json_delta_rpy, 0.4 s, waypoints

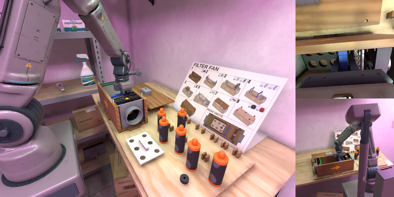R 437 157 97, 0 0 -100, -3 -100 0, 24. Base. Camera 210 -458 416, 46 78 -42, 85 -53 -4

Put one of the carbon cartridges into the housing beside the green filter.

{"arm": {"position": {"x": 2.9, "y": -8.6, "z": 91.7}, "rotation": {"roll": 0.0, "pitch": -0.1, "yaw": 0.0}, "grip": 0.29}, "base": {"forward": -0.1, "left": 0.0, "turn_left": 0.0}}
